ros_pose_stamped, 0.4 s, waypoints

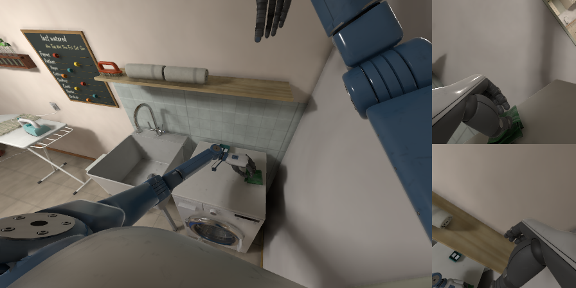R 829 102 816, 0 0 -100, 100 0 0, 136, tips 21 -16 175, 30 148 177, 6 149 178, -18 150 173, -40 147 146. L 761 27 70, 5 -55 -83, -6 83 -56, 17, tips 21 -47 177, 30 -85 178, 6 -86 178, -17 -86 173, -40 -89 155. Camera 141 31 868, 70 25 -67, 34 -94 0
right_pose: {position: {x: 0.8286, y: 0.1016, z: 0.8159}, orientation: {x: 0.707, y: 0.707, z: -0.002, w: 0.000}}
right_gripper: {position: 0.1363}
right_thumb: {thumb_x: 0.0212, thumb_y: -0.0155, thumb_z: 0.1753}
right_index: {index_x: 0.0299, index_y: 0.1485, index_z: 0.1770}
right_middle: {middle_x: 0.0056, middle_y: 0.1492, middle_z: 0.1779}
right_ring: {ring_x: -0.0178, ring_y: 0.1497, ring_z: 0.1727}
right_little: {little_x: -0.0399, little_y: 0.1470, little_z: 0.1459}
left_pose: {position: {x: 0.7605, y: 0.0268, z: 0.0699}, orientation: {x: -0.037, y: 0.956, z: -0.290, w: 0.013}}
left_gripper: {position: 0.0166}
left_thumb: {thumb_x: 0.0211, thumb_y: -0.0473, thumb_z: 0.1766}
left_index: {index_x: 0.0296, index_y: -0.0849, index_z: 0.1777}
left_middle: {middle_x: 0.0056, middle_y: -0.0855, middle_z: 0.1783}
left_ring: {ring_x: -0.0173, ring_y: -0.0855, ring_z: 0.1729}
left_little: {little_x: -0.0396, little_y: -0.0891, little_z: 0.1551}

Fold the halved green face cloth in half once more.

right_pose: {position: {x: 0.8280, y: 0.1019, z: 0.8162}, orientation: {x: 0.707, y: 0.707, z: -0.001, w: 0.000}}
left_pose: {position: {x: 0.7681, y: 0.0235, z: 0.0710}, orientation: {x: -0.109, y: 0.958, z: -0.266, w: 0.008}}
left_gripper: {position: 0.0314}
left_thumb: {thumb_x: 0.0211, thumb_y: -0.0385, thumb_z: 0.1766}
left_index: {index_x: 0.0296, index_y: -0.0938, index_z: 0.1777}
left_middle: {middle_x: 0.0056, middle_y: -0.0943, middle_z: 0.1776}
left_ring: {ring_x: -0.0173, ring_y: -0.0945, ring_z: 0.1729}
left_little: {little_x: -0.0390, little_y: -0.0975, little_z: 0.1551}
